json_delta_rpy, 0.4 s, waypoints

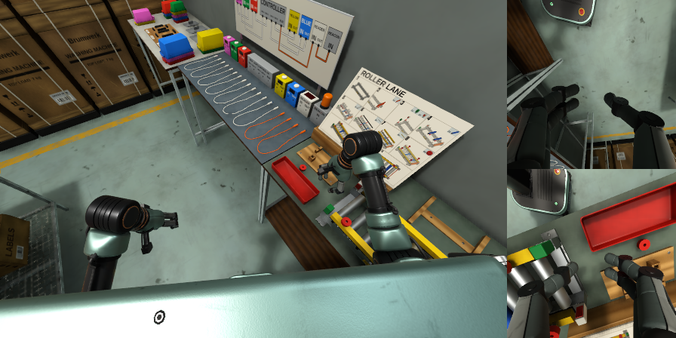R 445 -311 121, 7 5 -100, 97 22 7, 38, tips 0 -28 145, 12 27 147, -12 27 146. L 331 270 130, 21 0 -98, -15 99 -3, 36, tips 0 27 145, 12 -26 146, -12 -26 147. Base. Camera 123 -6 731, 56 -5 -83, -8 -100 0

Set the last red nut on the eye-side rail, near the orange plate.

{"right": {"position": {"x": 130.2, "y": 28.9, "z": -14.2}, "rotation": {"roll": -2.6, "pitch": 3.7, "yaw": 12.2}, "thumb": {"thumb_x": 0.0, "thumb_y": 0.7, "thumb_z": -0.1}, "index": {"index_x": 0.0, "index_y": -0.1, "index_z": 0.1}, "middle": {"middle_x": 0.0, "middle_y": 0.2, "middle_z": 0.0}}, "left": {"position": {"x": 0.4, "y": 0.6, "z": -0.4}, "grip": 0.29, "thumb": {"thumb_x": 0.0, "thumb_y": 0.1, "thumb_z": 0.0}, "index": {"index_x": 0.0, "index_y": -0.6, "index_z": -0.1}, "middle": {"middle_x": 0.0, "middle_y": 0.0, "middle_z": -0.1}}, "base": {"forward": -0.2, "left": 0.0, "turn_left": 0.0}}
